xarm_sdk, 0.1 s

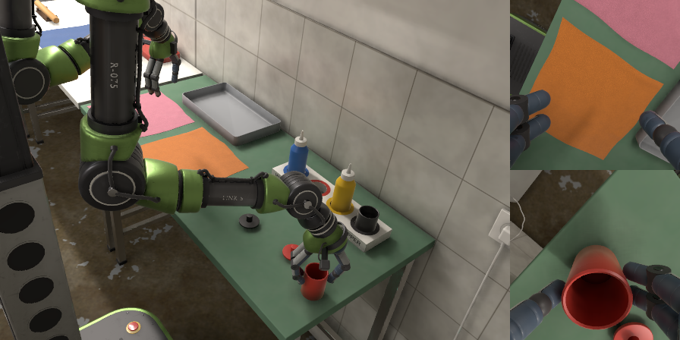R 386 -375 57, 0 0 -100, -76 64 0, 48, tips 0 -33 145, 12 32 146, -12 33 147. L 393 300 222, 0 0 -100, 91 42 0, 77, tips 0 48 146, 12 -47 147, -12 -47 147. Base. Camera -190 -802 845, 53 61 -59, 79 -61 8
right.set_servo_cartesian([385.8, -375.0, 56.6, 179.8, 0.1, -130.2])
right.set_gripper_position(324)
right.move_thumb(0.0, -32.5, 145.1)
right.move_index(11.5, 32.3, 146.3)
right.move_middle(-11.5, 32.9, 146.6)
left.set_servo_cartesian([392.9, 299.9, 221.7, -179.8, 0.1, 115.0])
left.set_gripper_position(522)
left.move_thumb(0.0, 48.0, 145.8)
left.move_index(11.5, -46.6, 146.9)
left.move_middle(-11.5, -46.6, 146.9)
base.move(0.0, 0.0, 0.0)

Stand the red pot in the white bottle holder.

right.set_servo_cartesian([385.7, -375.0, 56.5, 179.8, 0.1, -130.2])
right.set_gripper_position(214)
right.move_thumb(0.0, -27.2, 144.2)
right.move_index(11.5, 28.2, 145.4)
right.move_middle(-11.5, 28.7, 145.6)
left.set_gripper_position(525)
left.move_thumb(0.0, 48.3, 145.8)
left.move_index(11.5, -47.0, 146.9)
left.move_middle(-11.5, -47.0, 146.9)
base.move(-0.1, -0.2, 0.0)
